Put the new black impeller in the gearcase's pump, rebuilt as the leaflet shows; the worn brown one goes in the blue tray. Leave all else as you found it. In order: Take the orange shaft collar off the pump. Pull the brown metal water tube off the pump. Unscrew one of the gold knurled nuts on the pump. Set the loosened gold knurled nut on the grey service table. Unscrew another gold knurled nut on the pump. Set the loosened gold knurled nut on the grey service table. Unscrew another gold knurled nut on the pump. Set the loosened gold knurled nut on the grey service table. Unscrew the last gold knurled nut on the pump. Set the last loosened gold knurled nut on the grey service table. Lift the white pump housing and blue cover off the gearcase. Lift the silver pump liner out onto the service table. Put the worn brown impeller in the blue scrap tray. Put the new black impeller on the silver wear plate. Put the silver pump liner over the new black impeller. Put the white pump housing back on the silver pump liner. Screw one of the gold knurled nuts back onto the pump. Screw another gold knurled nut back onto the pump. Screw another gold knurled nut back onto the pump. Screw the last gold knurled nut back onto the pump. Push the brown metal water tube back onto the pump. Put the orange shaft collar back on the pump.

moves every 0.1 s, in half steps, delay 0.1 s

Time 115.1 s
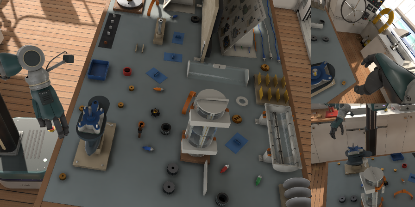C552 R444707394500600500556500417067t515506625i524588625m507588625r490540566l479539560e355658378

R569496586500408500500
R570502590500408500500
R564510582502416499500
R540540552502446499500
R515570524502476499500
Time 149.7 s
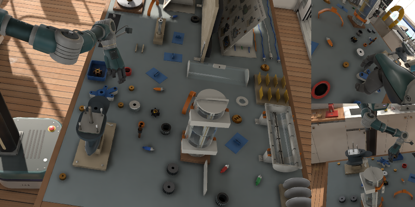C552 R482767500500600500546500411052t515513624i524580625m506580625r490540566l479539560e440684453

R576502432499456498500
R577502433500456500500
R577500433500454500500
R577500433500454500500
R574502433500456500500
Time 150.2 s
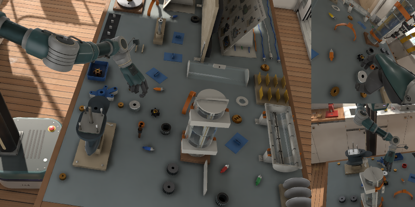C552 R504768481500600500579500439052t515513624i524580625m506580625r490540566l479539560e439678439

R574502433500456500500
R569506440500458500500
R544526462499474498500
R516542488500490497500
R500532503
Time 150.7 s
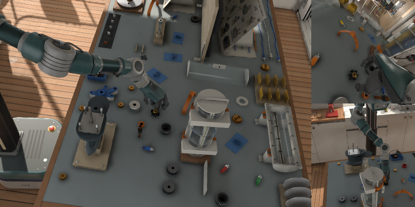C552 R522771465499600499596500471052t515513624i524580625m506580625r490540566l479539560e437679435

R497510503
hold
hold
hold
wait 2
R497498505
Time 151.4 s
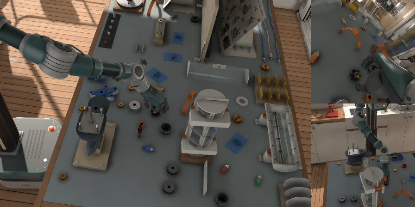C552 R523776465500600500596500472052t515513624i524580625m506580625r490540566l479539560e437682436

hold
hold
hold
R500516500t500499500i500501500m500501500
R503534500500498500500
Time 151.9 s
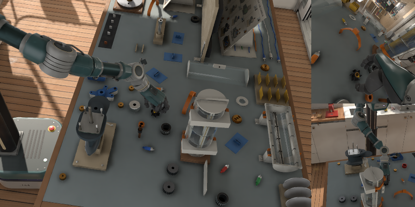C552 R523776465500600500596500472052t515513624i524580625m506580625r490540566l479539560e437682437

R500538503
R498526501
R497514500
hold
hold
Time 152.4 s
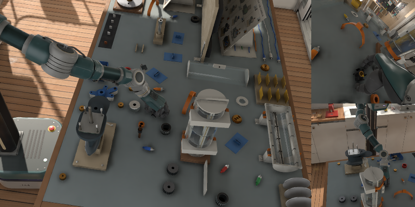C552 R523784465500600500596500472054t515512624i524581625m506581625r490540566l479539560e437688441

hold
Rt500506500i500495500m500495500
hold
Ri500495500m500495500
Rt500504500i500496500m500495500
Rt500504500i500496500m500495500
Ri500496500m500495500
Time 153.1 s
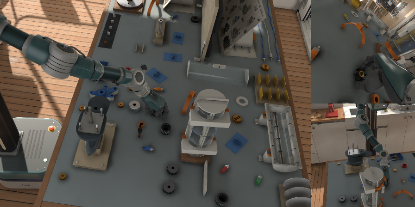C552 R523784465500600500596500472042t515518624i524575625m506575625r490540566l479539560e437688442

Rt500504500i500496500m501495500
Rt500504500i500496500m501495500
Rt500504500i500496500m500495500
Rt500504500i500496500m500495500
Rt500504500i500496500m500495500
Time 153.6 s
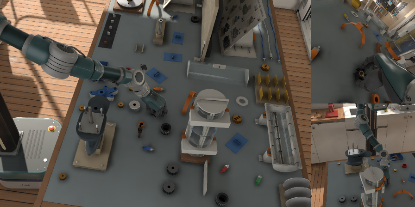C552 R523784465500600500596500472029t515524624i524569625m507567625r490540566l479539560e437688442

Rt500504500i500496500m500495500
Rt500499500i500496500m500500499
Rt500499500i500495500m500501499
Ri500495500
Rt500503500i500499500m500499500
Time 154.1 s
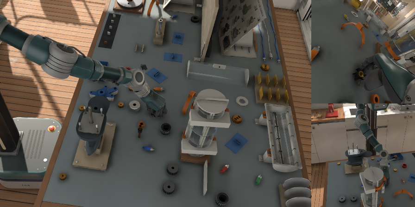C552 R523783465500600500596500472025t515524625i524564626m506564625r490540566l479539560e437688441

Rt501513497i499496498m500495498r500500498l500500499
Rt502523494i498492497m499491497r500500497l500500497
Rt503527491i498488496m499489496
Rt504523492i498485495r500500497l501501497
Rt504523492i498484495m500491497r500500497
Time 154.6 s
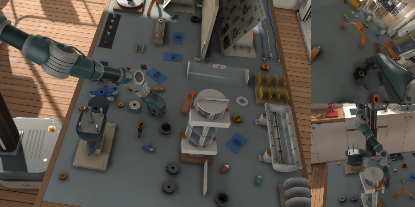C552 R523783465500600500596500472017t514530624i524564626m506560624r490540564l479539557e437688442

R496498501t503515495i498487496m500495498r500500497l501501498
R496482501r500500497l500500498
R496456501l500500498
R488430495500506500500r500501497l500500498
R470414481500516500500
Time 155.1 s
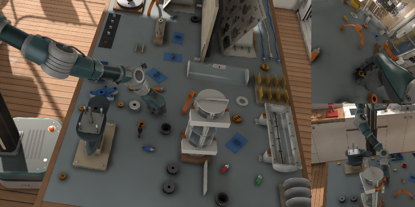C552 R523779465500600500596500473017t514529624i524563626m506560624r490540560l479540554e437685439

R458406470500522500500t503518495r500501498l500501498
R451404465500526500500t503520494i497486495m500494498
R449406465501530502500t503523493i497485495m500493498r499501499
R449408465501530502500t504524492i497484494m499492497r499501499l500501499
R450408467501530502500
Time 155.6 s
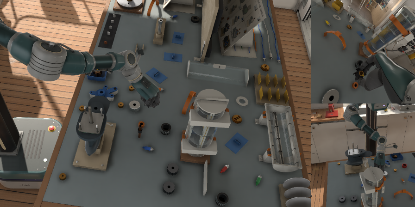C552 R513755457501600500589499454017t514530624i524563626m506559624r490541557l478541551e433668421

R449406465500530503500r500501499
R449406465500530503500
R449406465500530500500e469448464
R447408464500530500500e468454467
R446410462500532503500e467464468
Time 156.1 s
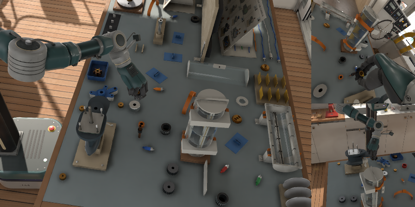C552 R500730447501600500573499431017t514530624i523563625m505559624r490543556l478542551e425655408

R441418456500532503500e463470466
R431434451500532503500e452474460
R422452443501534502500
R415472439501532502500
R411488434498530501500
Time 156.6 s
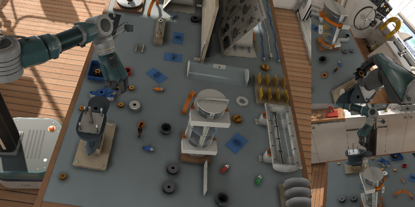C552 R484710434501600500550500413017t515530624i523563625m505559624r490543556l478542551e412647398

R410496435498530501500
R423504445501526502500
R445512461501520502500
R469514479500512503500t502520493i498485495m500495498r500501500
R488506495t502516495i499487496m501497499
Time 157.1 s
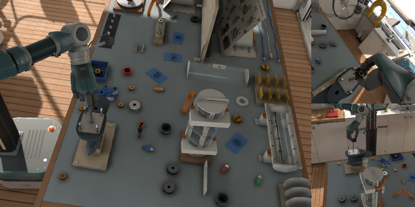C552 R463710418501600501527500404017t515530624i523563625m505559624r490543556l478542551e396651387

R496500501
hold
hold
hold
R494500502499502498500
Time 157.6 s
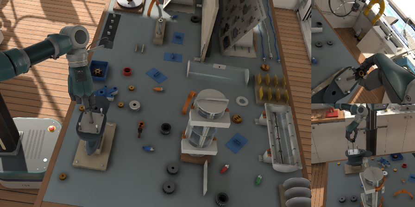C552 R462711417500600500525500403017t514530624i525563626m507560625r490543556l478542551e395651386

R494502502497504497500
R494514502
R497524503
R497524503
R498516501
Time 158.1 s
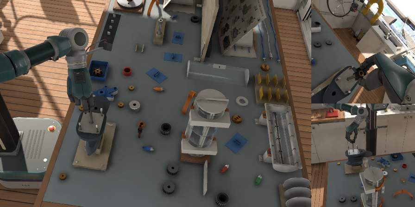C552 R461714417501600499524499403017t514530624i525563626m507560625r490543556l478542551e395652386

hold
R497500503
Rt504516495
hold
R497502503
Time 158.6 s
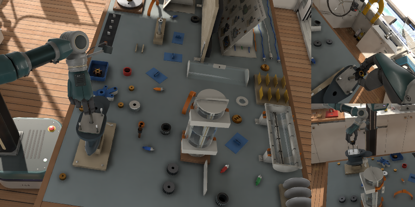C552 R461716417501600499524499403017t514530624i525563626m507560624r490543556l478542551e395653386

R497518503
R498534501
R498542501
R496544501
R496544501e510504505
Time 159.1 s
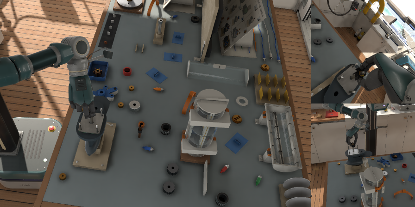C552 R461723417501600499524499403017t515529624i525563626m507560624r490543556l478542551e396655387

R498542501e508508503
R498538501t503519494i496486495m499495498e510510505
R496534501t504520494i496485495
R498524501
R498518501t504523493i498484494m500494498
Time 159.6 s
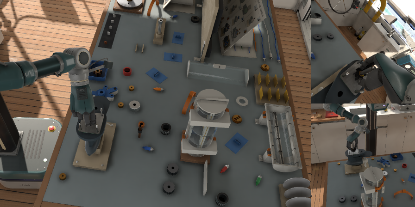C552 R461734417501600499524499403017t515529624i523563626m506559624r490543556l478542551e399657388

Rt503521493i498485494m500496498
R496506501t503523492i498484494m500496498
Rt503524492m500495498
hold
Rt502518494i498488496m500497499
Rt501506499i499496499m500499500
Rt500499500i500501500m500501500
Rt500499500i500501500
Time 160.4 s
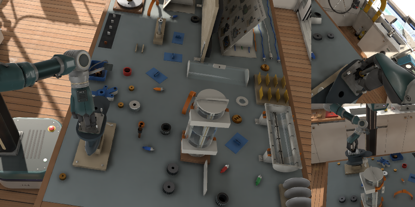C552 R462735416501600499523499403018t515528624i523563625m506558624r490543556l478542551e399657388

Rt500499500i500502500m500502500
Rt500498500i500503500m500503500
Rt500495500i500507500m500509501r500499501l500499501
Rt500488500i500514500m500518502r500500504
Rt500481499i500521499m500526501r500499506l501498505
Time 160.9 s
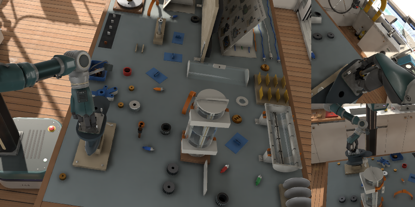C552 R461736416501600499523499403026t515525624i524568625m506564624r490543556l478542551e399658388

Rt500478499i500517500m500521501r500498506l500499503
Rt499487499i500508500m500509500r500498511l501499506
Rt499493500i500503501m500500501
Rt499503500r499501509l501499504
Rt500506501i501500500r499502506
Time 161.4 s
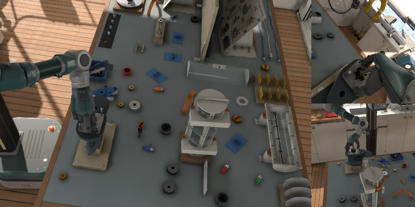C552 R462736417501600499523498403068t515503624i523586625m506586625r490539567l479540558e400657388

Ri501499500m500499500
Rt500509501i500497500m500496499r500501498
Rt501518499i499491500m500491498r501500496l500500498
Rt501524497i499488499m500489498
Rt501515498i500492499m500495499r501500497l501500497
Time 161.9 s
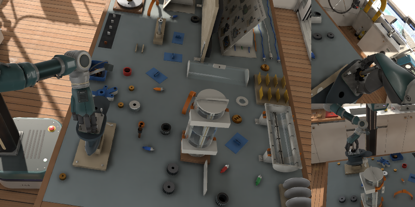C552 R462736416501600499524499403046t516519624i523580626m506578624r490540568l479539558e400657388

Rt499485501i501507500m500508502r500500498l500500502
R495496504t499480501i501512501m500510502r500500498l500500502
R495476504t499480500i501512500
R495450504t500494500l500500501
R495434504i500499500
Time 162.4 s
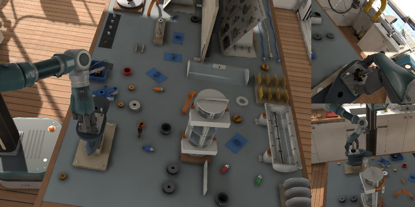C552 R462733416501600499523499403065t516506624i524587625m506584626r490540566l479539559e399657388

R497432503t499503500i500497500
R500432503i500496500
R500434506t500502500i500498500
R506432516
R518436530
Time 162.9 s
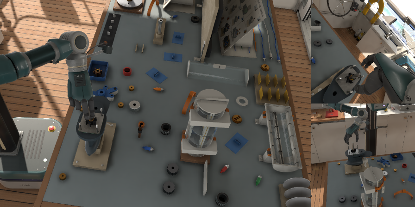C552 R461715417501600499524499403061t515509624i524584625m506584626r490540566l479539560e395653386

R536460556500498500500e553472531
R552486582500494500500
R560506591498494501500
R558520588500494500500
R551538580500494500500
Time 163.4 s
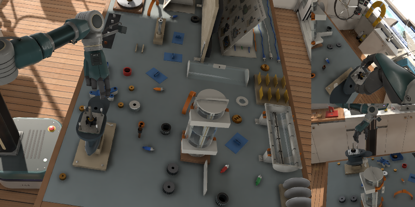C552 R474709435500600499527499404060t515509624i524584625m506584626r490540566l479539560e411647397

R544556573499494498500
R538574562500492497500
R533584553502492499500
R532588549502494499500
R532590549499494498500
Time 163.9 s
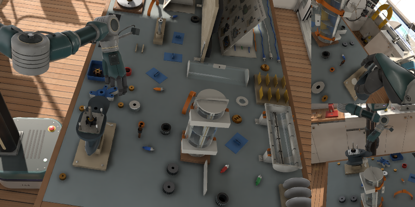C552 R485728452500600500533500406060t515509624i524584625m506584626r490540566l479539560e428654412

R532590549499494498500e537544561
R531588548502494499500
R531588548502494499500
R531590548499492498500
R531588548500492497500
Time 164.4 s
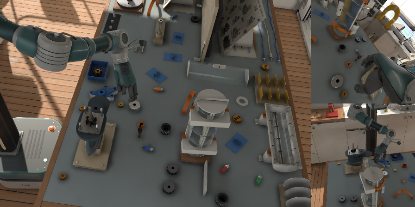C552 R494753465499600500538500407060t515509624i524584625m506584626r490540566l479539560e437667429

R527586543500494497500
R515574527
R506558510
R500532500
R497510500
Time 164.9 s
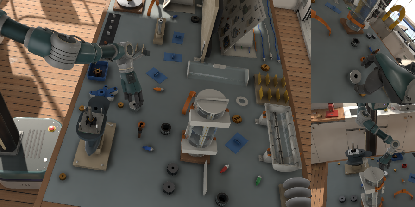C552 R499773473500600500540500409060t515509624i524584625m506584626r490540566l479539560e439681444

hold
hold
R498520504e500522506
R501538507
R500540506
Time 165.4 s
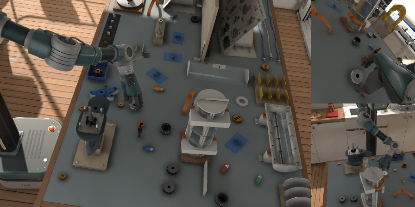C552 R499777473500600500540500409060t515509624i524584625m506584626r490540566l479539560e439683445

R500526503500498500500
R496514501
hold
R498498501
hold
Rt500502500i500497500m500497500
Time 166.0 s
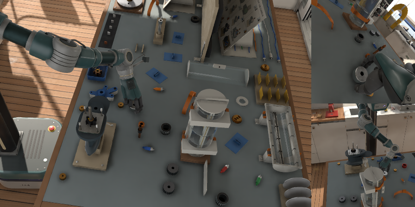C552 R499782473500600500541500409060t515509624i524584625m506584626r490540566l479539560e439688448

Rt500505500i500495500m500495500
Ri500495500m500495500
Rt500504500i500495500m500495500
Rt500504500i500495500m500495500
Rt500504500i500495500m500494500
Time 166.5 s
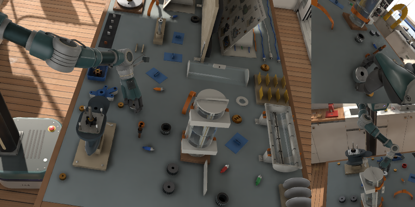C552 R499782473500600500541500409050t515514624i524579625m506579626r490540566l479539560e439688448

Rt500504500i500495500m500494500
Rt500501500i500499500m500499500
Rt501510498i499496499m500496498r500500499l500500499
Rt501520496i499492498m500492497r500500497l501500497
R498494501t502526494i499489498m500489496
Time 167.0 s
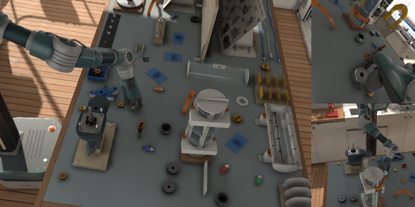C552 R499782473500600500541500409044t515516624i524575625m506574625r490540565l478539559e439688448

R498472501t501524495r500500497l501501497
R496444498500502500500t502524495i499487498m499487497r500500497l501501497
R487422488500506500500
R478408474500510500500r500500497l500500498
R471404464500514500500
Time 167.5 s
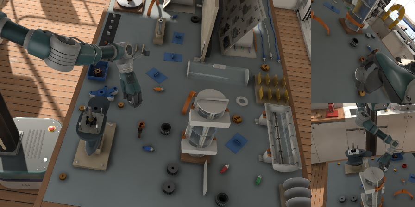C552 R498769472500600500539500408042t515517624i524574625m506574626r490540561l479540554e440681443

R467406459501516502500t501525494m500488496r500501497l500500498
R466406458501516502500
R466406458500516500500
R466406458498516501500r500501499l500501499
R466406458500516503500
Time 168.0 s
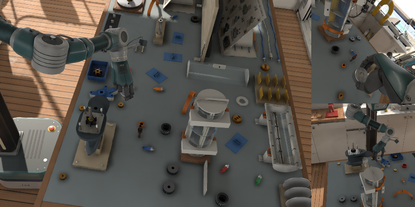C552 R490743460501600500526500403042t515517624i524574625m506574626r490541557l479540552e436666426

R468406457501516502500
R468406457500518500500r499501499l500501499
R465408454498518501500e470434465
R462412451498516501500e464422465
R456424440501518502500e454442456
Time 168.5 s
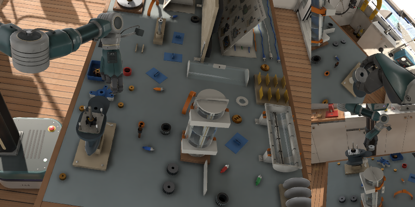C552 R482719447501600500511500401042t515517624i524574625m506574626r490542556l478542551e428652413

R448442428501518502500e444472445
R443466419500518503500e438494440
R439484415498518501500e432504440
R439500418500516500500e430514444
R444510427500514500500e434518451
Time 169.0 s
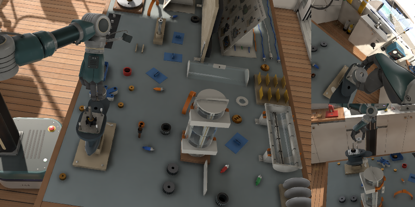C552 R468708425500600500495500400042t515517624i524574625m506574626r490542556l478542551e412644398

R465528456
R487540485
R498530501
hold
hold
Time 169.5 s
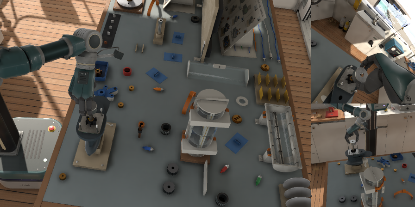C552 R463715417500600500490500400042t515517624i524574625m506574626r490542556l478542551e403648391

hold
hold
hold
R498514501
R497526500
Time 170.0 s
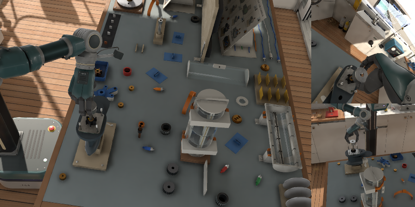C552 R462715417500600500490500400042t515517624i524574625m506574626r490542556l478542551e403648391

R496526501
R496518501
hold
hold
hold
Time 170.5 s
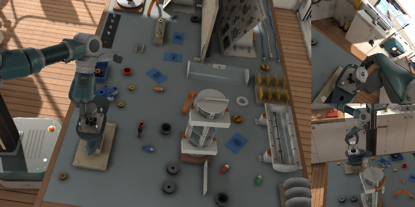C552 R462719417501600500490500400041t514517624i525574625m506573625r490542556l478542551e404650391

R497498500
R496488501
R497480503
R497474503
R495480504t503525494i497487497r500501499
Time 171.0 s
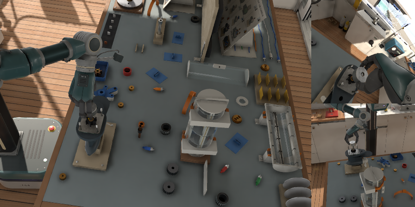C552 R462717416500600500490500400041t514517624i525574625m505573625r490542556l478542551e403649391

hold
hold
hold
R500512503497500500500
R501526504
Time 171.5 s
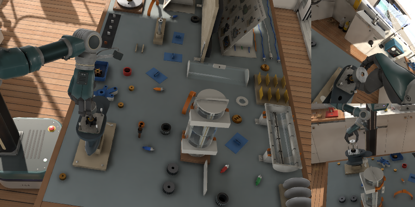C552 R462715417500600500490500401041t515517624i524574625m505573625r490543556l478542551e403649391

R501526504498500501500
R497518503
R497508503
hold
hold
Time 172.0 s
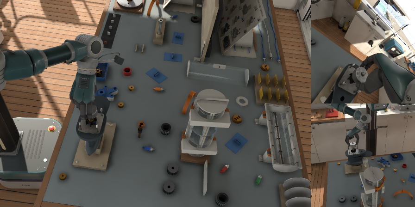C552 R463721417499600499490499401041t515517624i524574625m505573625r490543556l478542551e405650392

R498516501
R498534501
R497542503e511508506
R497542503
R497536503
